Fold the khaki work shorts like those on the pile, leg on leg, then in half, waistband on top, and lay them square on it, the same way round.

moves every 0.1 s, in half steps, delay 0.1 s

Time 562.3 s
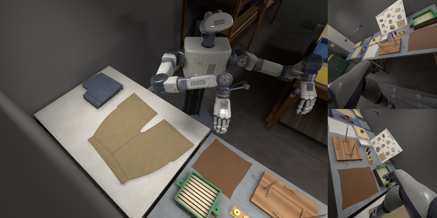C552 R573693375502600501495501400096t515488623i521606624m504606625r487607622l472604602e496670419 L682698407500600500504500600096t515512623i521394624m504394625r487393622l472396602e707709482

R509518504514506478500e479504504
R512522507519510469500e476502505
R516526509525514461500e469506507
R521522513531518452500e464504509
R522520516536524445500e459508511
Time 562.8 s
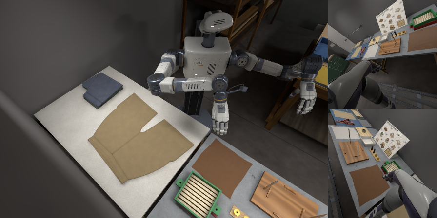C552 R578698377530594516489520403096t515488623i521606624m504606625r487607622l472604602e490671421 L682698407500600500504500600096t515512623i521394624m504394625r487393622l472396602e707709482

R522512516542530440500e453506515
R520504515550538432500e447508517
R516490509559546427500e444508520
R509476499566552424500e446510521
R500464485574560420500e442514526
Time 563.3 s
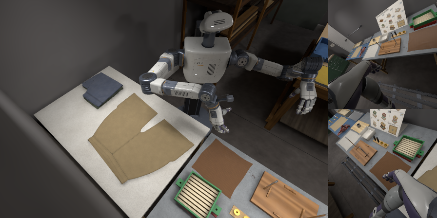C552 R585694380586542527486573433096t515488623i521606624m504606625r487607622l472604602e477672425 L682698407500600500504500600096t515512623i521394624m504394625r487393622l472396602e707709482

R485454468579566418500e440512529
R465448449587572415500e435512536
R441446428591576412500e436512539
R416452411596580410500e437516541
R389466398598582411500e442518541
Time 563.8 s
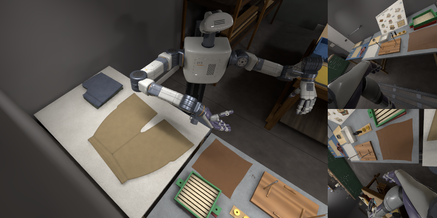C552 R575681365594474476525597493096t515488623i521606624m504606625r487607622l472604602e463675433 L682698407500600500504500600096t515512623i521394624m504394625r487393622l472396602e707709482

R363484391599582409500e442516545
R339506392595584407500e447516545
R321530400593584407500e447516549
R309552417587582406500
R305570437581582408500
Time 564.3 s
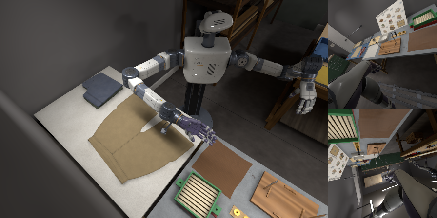C552 R533683337522476405590541511096t515488623i521606624m504606625r487607622l472604602e450679444 L682698407500600500504500600096t515512623i521394624m504394625r487393622l472396602e707709482

R307588459573580413500
R317594482565578421500e464514546
R330602503559574427500e466518545
R347602519553570431500e473510539
R368596530542566440500e476508538
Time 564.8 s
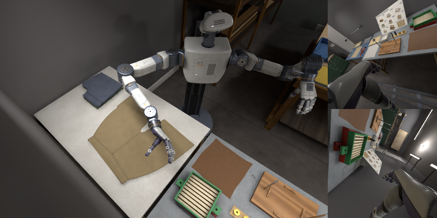C552 R486709334463537415588484455096t515488623i521606624m504606625r487607622l472604602e441682455 L682698407500600500504500600096t515512623i521394624m504394625r487393622l472396602e707709482

R390584536536558450500e480508533
R412572539530550458500e485506526
R431558536525540467500e490500520
R451544529516530476500
R470526520511520485500
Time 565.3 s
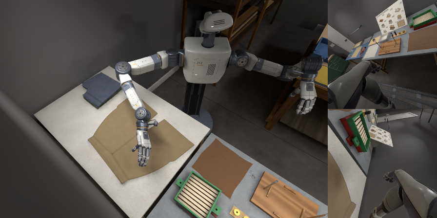C552 R464727344453569445554474420096t515488623i521606624m504606625r487607622l472604602e438683462 L682698407500600500504500600096t515512623i521394624m504394625r487393622l472396602e707709482

R486516512
R497504503503504499500
hold
hold
hold
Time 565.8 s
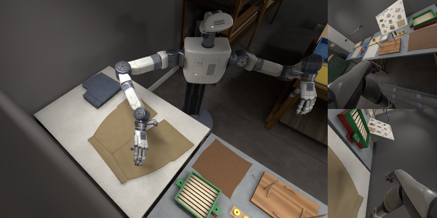C552 R463730345452572450549474417096t515488623i521606624m504606625r487607622l472604602e438684462 L682698407500600500504500600096t515512623i521394624m504394625r487393622l472396602e707709482

R495500496t500501500i500499500r500499500l500499500 L471502497498510499500t500499500i500501500r500501500l500501500
R492500494503500499500r500498500l500499501 L440504493496518498500r500502500l500501501
R487502490t500506502i500497501m500498500 L420506490496524498500t500494502i500503501m500502500
R487504490505498498500t500502501m500497500r500498500l500498501 L417508491496526498500t500498501i500501501m500503500r500502500l500502501
R489504491i500499501l500499501 L415508491494528500500l500501501
R489502491504498500500i500499500m500497500r500498500l500499501 L414508488494528500500i500502500m500503500r500502500l500501501
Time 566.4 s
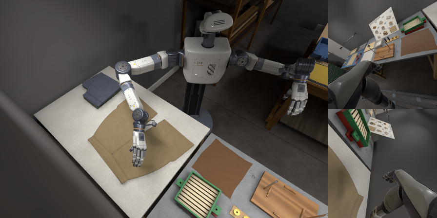C552 R460730343453574451549476416096t515491624i521603625m504604625r488604622l472602603e438683461 L665700405502600497523503597096t515509624i521397625m504396625r488396622l472398603e709703482

R489504491503500499500i500499500l500499501 L420508489496526500500e510442506
R489504491503500499500l500499501 L430508492496522500500m500501500e503462493
R490504492503500499500t500501500r500499500l500499501 L434508492495522502500t500499500r500502500l500501501e492514462
R490504492504500500500t500506501i500503499m500499500r500499500 L425512488496526500500t500494501m500501500e480546429
R489506491505500498500t500502500i500502499m500498500r500498500l500499500 L415514486496530500500t500498500i500498499m500502500r500502500l500501501e470558412
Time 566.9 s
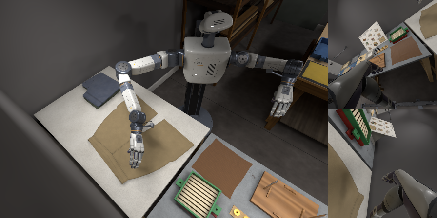C552 R457731342454575453550478416093t515492624i521598627m504602625r488602622l472601604e439681459 L649701403501600493541506591093t515508624i521402627m504398625r488398622l472399604e708699476

R486506488505498498500t500505501i500503499 L407514485494532498500t500495501i500497499
R485508489505498498500t500509502i501500500m500496500r500498500l500499501 L406514487494532498500t500491502i500499500m500504500r500502500
R485506489504500500500t499500500i500503499m500498500 L406516487494534498500t500500499i500497498m500502500
R487506490504500500500t500499499m500498500r500498500l500499501 L408518488494534500500t500502499m500502500r500502500l500501500
R488506488505500498500i500504498r500498500 L410520487492536499500
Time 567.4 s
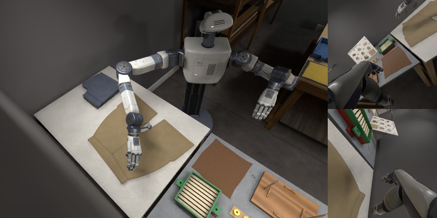C552 R454733339455578456550481415083t515499626i521595627m504598625r488600622l472599605e441680457 L626705400500599489564509576083t515501625i521403627m504402625r488401622l472402605e697710455

R487508490505500498500t500499499i500504498m500498500r500497500l500498501 L412520487492536499500t500501499m500502500r500502500
R487510490505498498500r500498500 L412522487494536500500t500499500
R487508490505498498500t500501500i500507498m500499500r500498500l500498501 L411522485494536500500t500498500i500493498m500501500r500502500l499498499
R487508490505500498500t500509501i500504499m500498500 L416524484494536500500t500491501i500496499m500503500r500502500
R489510491506500500500t500502500i500504498m500498500r500498500l500498501 L417524485492536499500t500498500i501496498r500502500l499498499
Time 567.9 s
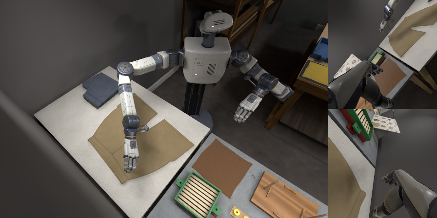C552 R451735337457581459550484415085t515497624i521597627m504597625r488597622l472597606e443679454 L604710396497599483584511553084t515503624i520403627m504403625r488403621l473406607e684716441

R489510491506500500500i500502499m500498500 L419526486494536500500m500502500r500502500
R489510491505498498500t500499499i500496498m500498500r500498500e511494485 L419528486493536497500t500502499i500504498m500502500r500502500l499498499
R487510490505498498500t500507500i500503499m500498500 L422530485494536498500t500493500i500496499
R487510490505498498500t500502500m500498500r500498500l500499501 L424528486492536499500t500498500i500497498m500502500r500502500l500499500
R489510491505500498500i501500499 L428530485494536500500i500500499l500498499
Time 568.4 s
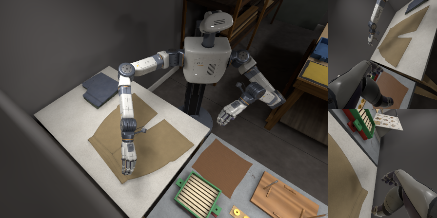C552 R448737335458583463551488415077t515503624i520596626m504594625r488594621l472595607e445678450 L585717392493598480596512524077t515497624i521403626m504407625r488406621l473408608e670721431

R490512492505500498500t500498500i500498499m500498500r500497500l500498501 L432530487492536499500t500502500i500502499m500502500r500503500l500499500
R490512494504500500500i500498499 L433532485494536500500i500504500r500502500
R490512494504500500500t500501500i500497500m500497500r500497500l501498501 L434532486494536500500t500499500i500504500m500502500r500502500l500501501
R490512492505500498500i500495500m500498500 L437532485494536500500i500505500
R490512492505498498500t500506500i500497500r500498500l500498501 L441534486493536497500t500498500i500504500m500502500r500502500l500502501
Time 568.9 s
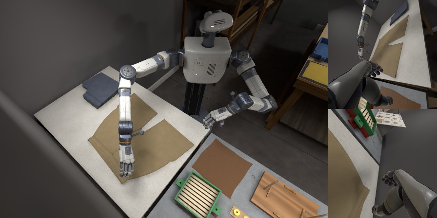C552 R446740333459585466551491414075t515503624i521594625m504591625r488591621l472593608e447681448 L568725389488597477599511492074t515497624i521407626m504409625r488409621l473407608e657724425

R492514494507498499500t500502500i500496500m500499500 L445534486493534497500t500497500i501500500m500501500
R492512494t500506500m500498500r500498500l500498501 L447534487494534500500t500491500i500502500m500503500r500503500
R492512494504500500500t501512500i500493501m500495500 L449534487494534500500t500496500m500501500
R492512492504500500500t500502500i500499500m500499500r500498500l500498500 L452536486494534500500t500491500i500506500m500503500r500502500l500502500
R492512492505500498500t500506500i500496500m500497500l500499500 L454536485494532498500t500499500i500501500m500501500
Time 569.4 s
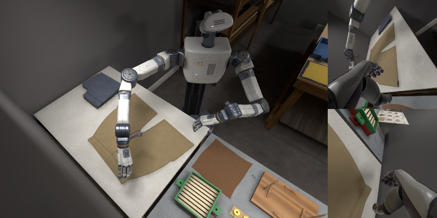C552 R444743331460587470552494414060t515512625i521587626m504587625r488589621l472590609e449684445 L554733386482596476593508463064t515491624i521411625m504412625r488412621l473409609e644725421

R493514495505500498500t499495500i500499499m500499500r500498500l500499500 L458536487494532498500t500501500r500502500l500502500
R493512495505498498500t500496500 L460534488494530498500t500504500i500501500m500502500
R495512496t500496500i500499500m500498500r500498500l500498500 L462534488494530500500t500501500i500500499m499500500r500502500l500501500
R493512495504500500500m500499500 L466534488494528500500t500495500i500503500m500501500
R493512495504500500500t500501500i500499500r500498500l500498500 L469534487494528500500t500499500i500503500m500503500r500502500l500502500
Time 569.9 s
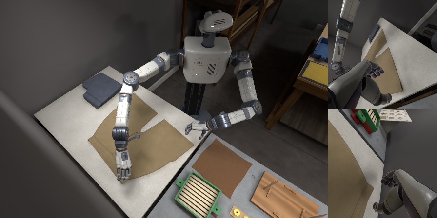C552 R442747330462589474552497415061t515509625i521585625m504585625r488586621l472587609e452687442 L543743382477595477578504438061t515490624i521413625m504413625r488414621l473412609e633724419

R495512496504500500500t500505500i500496500m500499500 L470532488494528498500t500495500i500504501m500502500
R494512498503500499500t500499500i501500500m499500500r500497500l500498500 L472532488494526498500t500501500i500503500m500504500r500503500l500502500
R494510498503500499500t500507500i500496500m500497500 L474532489494524498500t500496500m500501500
R496510498504500500500t500501500i500499500m500499500 L478528491496522498500t500502500m500502500
R499506497t500507500i500496500m500498500 L487516495498514499500
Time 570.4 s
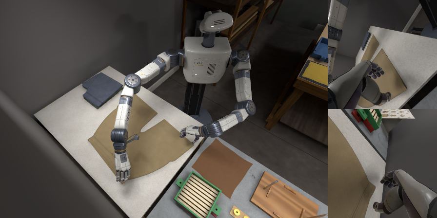C552 R441749330463590476552499415056t515512625i521582625m504584625r488583621l472585609e454690439 L536750380474594479564501423054t515487624i521418625m504417625r488417621l473415609e622722418

Rt500498500i500501500
hold
L500500500
hold
R500502500 L500504500
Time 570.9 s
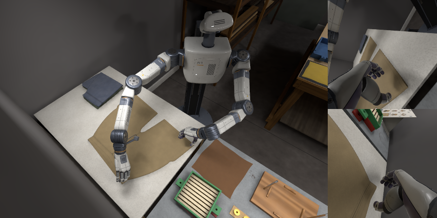C552 R441750329462590477552500415056t515512625i521582625m504583625r488583621l472585609e455690439 L535751379473594479561500421056t515489624i521418625m504418625r488417621l473415609e620722418

R500506500498500499500 L500506500
R499512502 L499510502
R497520501498500499500 L497516503501500503500
R497526503497500497500 L497520503
R497530501 L497524503504500502500
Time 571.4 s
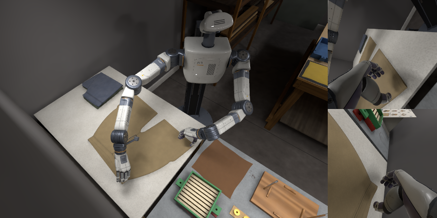C552 R440753329463590476552498415056t515512625i521582625m504583625r488583621l472585609e455692439 L535754380472594480561501421056t515489624i521418625m504418625r488417621l473415609e620724419

R497528503496500498500 L497526503
R499528502496500498500 L497526503502500501500
R499526502496500498500 L500524500501500503500
R500524500496500498500 L500522500
R501518498 L500518500
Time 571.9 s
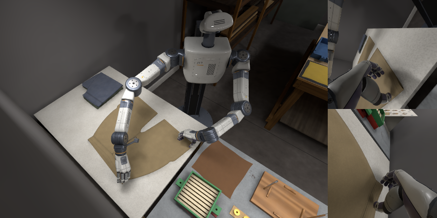C552 R440759330465590474552495415056t515512625i521582625m504582625r488583621l472585609e454697440 L534760380471594481561503421056t515489624i521418625m504418625r488417621l473415609e620726420

R500514500498500499500 L500512500502500501500
R500508500 L500506500
hold
hold
hold
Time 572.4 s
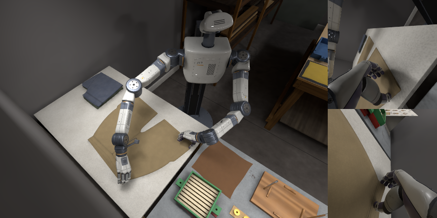C552 R440762330465590472552494415056t515512625i521582625m504582625r488583621l472585609e454698440 L534762380471594482561504421056t515489624i521418625m504418625r488417621l473415609e619727420

L500502500
R498504499 L498504499
R498506499 L498506499
R498508499 L498506499
R496508498 L498508499
R496508498 L496508498
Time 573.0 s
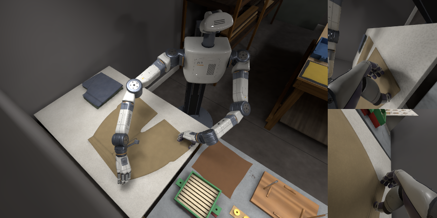C552 R440763330465590472552494415056t515512625i521582625m504582625r488583621l472585609e455699440 L534763380470594482561504421056t515489624i521418625m504418625r488417621l473415609e619727421

hold
R497508497t500499500
R497510497
Rt501500500i500499500m500499500r499499500l500498500 L499508497t500499500i500501500m500501500r499501500l500502500
R496510500t501505500i500498500r499494500l500494500 L498508499t500495500i500502500r499506500l500506500
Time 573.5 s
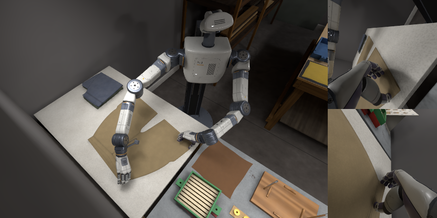C552 R440763329465589473552494415056t514511624i521582625m504582625r488582621l472584609e456699439 L534763380470594482561504421056t515489624i521418625m504418625r488418621l473416609e619727421

R495510502t501512499i500494500m500497500 L496508500t501488499i500506500m500503500
R495510502499498497500t502522497i500489499m500494499r500495500 L496508500502500501500t502478497i500511499m500506499r500505500l500504500
R495508502t503529494i500485498m500491498r500497500l500497500 L495508502t503470493i500517498m500509498r500503500l500503500
R495508502t503529493i500484497m500490498r500495500l500495500 Lt502473493i500518497m500511498r500505500l500505500
R497508503t502515496i500490498m500492499r500493500l500493500 L497508501t501488497i500512498r500507500l500508500
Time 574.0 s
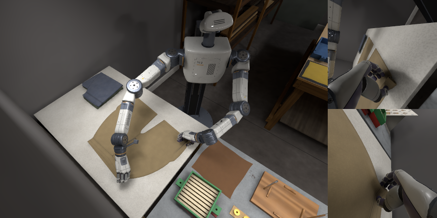C552 R439763330466590472552493415014t516540619i521566623m504572623r487574622l472576609e455700440 L533763381470594483561505421013t516459619i521433624m504429623r487426621l473424609e619728421

R497506503498500499500t500503499i500496499m500496500r500495500l500495500 L497508501t500501501i500507499m500506500r500509500l500509500
R495506502t499491503i500502501m500500501r500498500l500498500 L496506505502500501500t500507504i500502501m500503501r500508500l500508500
R494508504t499482505i500507502m500503502r500502500l500502500 L496506505t500507503i500500501m500501501r500504500l500504500
R494508504i500506503m500501502r500501500l500501500 L497508503t500508503i500497502m500499501r500499500l500499500
R494510504498500499500t500485504i500505502m500500501 L495508502t500510502i501494501m500497501r500496500l500495500
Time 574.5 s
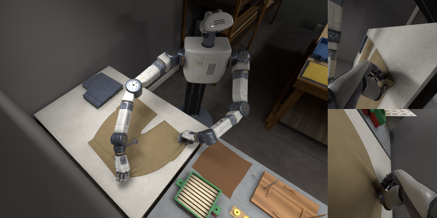C552 R438763331466589471552492415025t514531622i521569625m504571625r487572622l472574609e454700441 L533763382469594483561506421017t515467622i520437624m504432624r487434621l473432609e618728421

R494512504t500490503r500499500l500498500 L495508502t500508502i501495502m500499501r500497500l500497500
R493512506499500497500t501499501i500499499m500499499r500493500l500493500 L494510504502500501500t500507502i501495502
R491514505t502506499i500495499m500497499 Lt500504501r500501500l500501500
R491514505499500497500t503514497i500490498m500495499 L497510503504500500500t500497500i500499500m500501500r500506500l500506500
R494512504t504520493i500487497m500494498 L495510502t501489498i500504499m500503499
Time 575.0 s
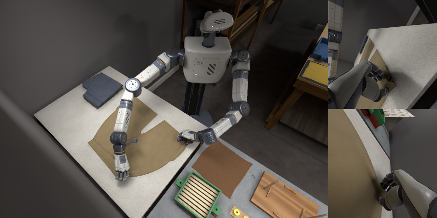C552 R437763332467589469552490415020t513533622i521567625m504568625r487565622l472567609e452701443 L532763383468593484561507421026t514474624i521434625m504431625r487432622l472430609e618728421

R497512503499500497500t505527489i500484495m500492498r500499500l500499500 L495510502t502480495i500509498m500505499l500505500
R494510504499500497500t504519491i500487496m500493498r500498500l500498500 L494510504504500502500t504474491i500512496m500507497r500502500
R493510506498500499500t503516493i500487496m501494499r500497500l500497500 L497508503t504473488i500515495m500508497r500502500l500502500
R493512506498500499500m501494498r500497500l500497500 L497508503504500502500t503482492m500506498r500503500l500503500
R493512506498500499500t503518491i499484495m501493498r500497500l500497500 Lt503482491i500514495m500505499
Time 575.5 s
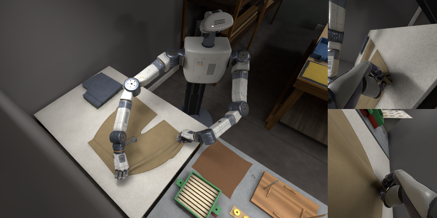C552 R437763333469589467552487416003t516546619i521563624m504563624r487562622l472564609e450701445 L531763384467594486561509421000t516455619i521440624m504439623r487438622l472436609e618729422

R493512506m500492498r500497500 L497508503502500501500t503482491m500505499r500503500l500502500
R493512506t503519490i499482494l500498500 L497508503t503480489i499516494m501506498l500502500
R491514505t503520490i499481494m500491497r500498500 L496508505t503479489m501507498r500502500l500502500
R491514505t503521489l500498500 Li499517494r500502500
Rm500491497r500498500 L496510500l500502500
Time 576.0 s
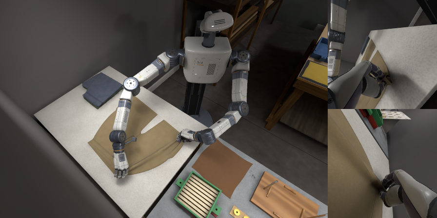C552 R437763333469589466552485416002t516546620i521563625m504562624r487559622l472561609e449701446 L530763385467593487561510421000t516454620i521440624m505440623r487442622l472440609e618730422

R494514504502500501500t504522489i499480493 Lt503478488i499518493m500507497r500502500
Rm500490497l501499500 L498510499i499518493m500508497l500502500
Rt504522488i499479492r500498500 Lt503477488
Rt504522488i500478492m501489496l500498500 Li500519493
Lr500501500
Rt504523488 Lt504476487m500508497l500501500
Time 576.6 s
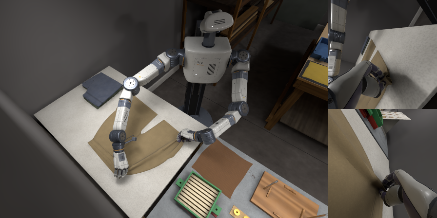C552 R436763334469589465552485416002t516546620i521563625m504562625r487558622l472559609e449701447 L530763385466593487560511421000t516454620i520440625m504441624r487444622l472442609e617730422

Rr501498499 Li500520492r500501500
Ri498478492 Lr500501500
Rt503523487 Lm501509497l501501500
Rl500499500 Lt503475487r500501500
L501512498
R496514500 L501510498t502475486i497521492r500501500l500501500
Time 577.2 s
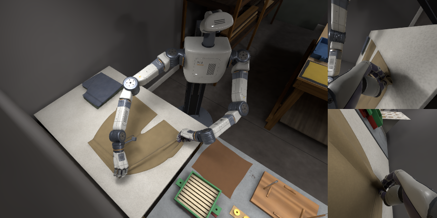C552 R436763334469589465552485416002t516546620i521563626m504562625r488557622l472557609e449701447 L530763385466593487561511421000t518454621i523440625m504442625r487445622l473444609e617729422

R496510500503500499500i499477491m500488495 L501504498t502474486m500509496r500502500
R496506500 L501498498502500496500l500501500
R496500500503500499500 L501486498500500496500i495521491m501509496l500501500
R497494501r500498500 L498474499t502474485i494522491m501509496r500501500l500502500
R497486501 L497464503t501477488i495521492m501508497
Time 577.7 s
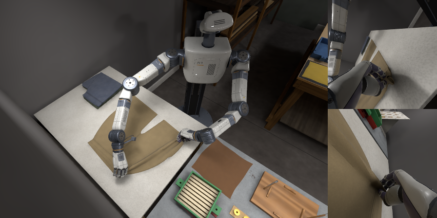C552 R436763334470589466552485416001t517546620i525562626m504561625r488556622l472557609e449701447 L530760384468594487561509421000t516453621i520439626m504444624r487447622l472445609e617728421

R497478503t502524486 L496458505498500499500t502485493i500518494m500506498
R497472503 L495452507t501493498i504514496m501503499r500501500
R496470505 L492446508497500497500t500492497i502515495l500501500
R494470504 L489444511m501503498r500501500
R492470508 L486442514
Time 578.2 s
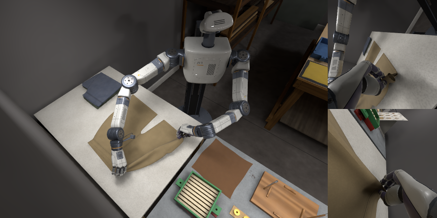C552 R435756335470589466552486416001t518546620i525562626m504561625r488556622l472557609e447697449 L528748386470594485561507421000t518454622i520439627m504444625r487448622l472447609e617724419

R492466508 L482440516498500499500e500458480
R489464511498500499500 L479438519496500498500e500454480
R486466512 L477436523496500498500e499452482
R486466514498498499500 L473438528498500499500e494452484
R483466515 L468438530497498497500e492442484
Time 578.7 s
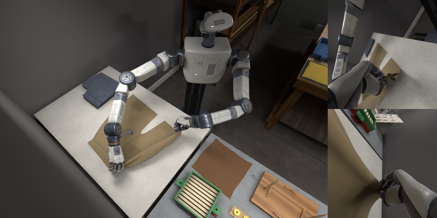C552 R432748337470589465552485416001t518546620i525562626m504561625r488556622l472557609e443694453 L523733391471594483561505421000t518454622i520439627m505444625r487449622l472447609e616713415

R482468516501496498500 L467442534e494436484
R480470518 L463444537496496498500e491432485
R479472519500496500500 L462446539e490426487
R478472521 L460452540498496499500e490424492
R476474522498496499500 L459456541499498497500t499487494i500517494m500505498e484418496
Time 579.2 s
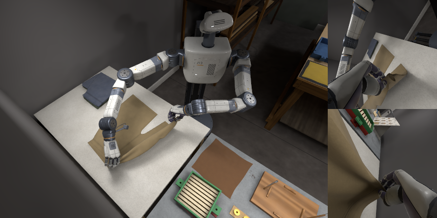C552 R427741342472589464554484417001t518546620i525562626m504561625r488556622l472557609e440691457 L514720400473594480563501422000t518454622i520439627m505444625r487449622l472447609e614696412

R476478522 L458460543497498497500t499489495i500515494m500504498
R476480522500496500500 L456462544496498498500t499487494i499516494m500505498e476424505
R477484523 L456470544498496499500t499489495i499515495m500504498e479422509
R477484523500496500500 L459472541498496499500e478418512
R478486521 L462478540498498499500t500485494i499517494m500505498e472438514
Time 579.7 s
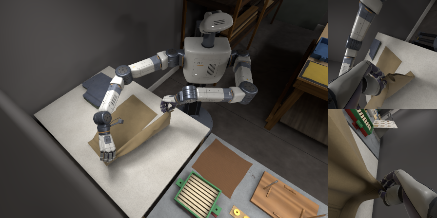C552 R422736347473589463557484419001t518546620i525562626m504561625r488556622l472557609e437690462 L504711410476594477565498424000t518454622i522440627m504445625r487449622l472447609e608677413

R478490521 L462482539498498499500t500481491i498519493m500506497e467444517
R480492518501498498500 L464486535498498499500t499489496i499514495m500503499
R482494516 L467488532498498499500t499488495i500516494m501504498r500501500l500501500
R483496515500498500500 L471490529498498499500t499490496i500515495
R486498514 L477492525
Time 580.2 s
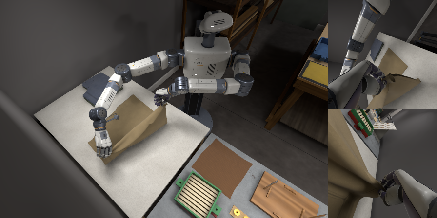C552 R417734352474589463558483420001t518546620i525562626m504561625r488556622l472557609e436690466 L495708419477594475566496425000t519454622i522440627m504445625r487449622l472448609e600668417

R489498511500498500500 L481494520m500504498
R492498508 L486496514498500499500
L492498508
hold
hold
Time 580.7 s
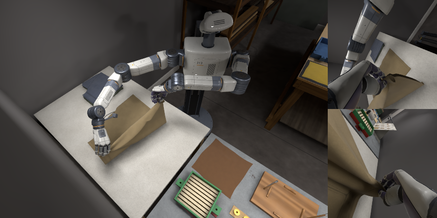C552 R415733354475589462559483421001t518546620i525562626m504561625r488556622l472557609e435690467 L492707422478594474567495425000t518454622i522440627m504445625r487450622l472448609e597667418

hold
hold
hold
hold
hold
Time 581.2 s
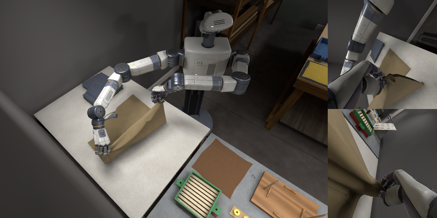C552 R416733354475589463558483421001t518546620i525562626m504561625r488556622l472557609e435690467 L492707422478594474567495425000t518454622i522440627m504445625r487450622l472448609e597667418

hold
hold
hold
B500499500
R503500499 L503500499 B499498500
R503500497 L503500497 B498498500
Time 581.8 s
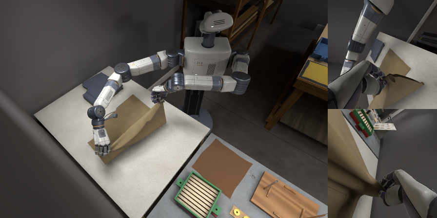C552 R415733354475589463558483421001t518546620i525562626m504561625r488556622l472557609e435690467 L492707422478594474567495426000t518454622i522440627m504445625r487450622l472448609e597667418

R503500497 L506500496 B498497501
R506498496 L508498497 B498497501
R507500494 L508500492 B497496501
R509500493 L509500493 B496495501
R509500493 L509500493 B495494501
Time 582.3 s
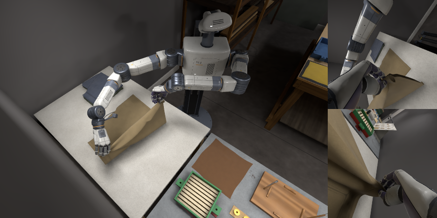C552 R416733353475589462559483421001t518546620i525562626m504561625r488556622l472557609e434690467 L492707421478594474567495426000t518454622i522440627m504445625r487450622l472448609e597668419

R509500493 L511498494 B495494501
R510500491 L512498492 B495493501
R511500489500502500500 L514500488500502500500 B495493501
R514500488 L514500486 B494492501
R513500490 L516500487 B493491501
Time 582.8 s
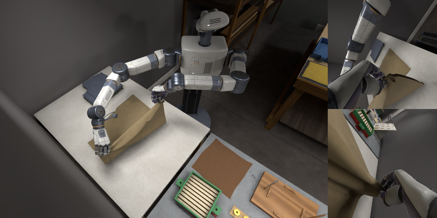C552 R415733353474589463558483420001t518546620i525562626m504561625r488556622l472557609e431690468 L492707422478594475566495425000t518454622i522440627m504445625r487450622l472448609e597668421

R515500489 L516498487 B493491502
R514500488e504492491 L517500485e517496496 B492490502
R517500485 L518500484 B492490502
R517498485 L520500482 B492489502
R519500486500502500500 L519500486500502500500 B492489502
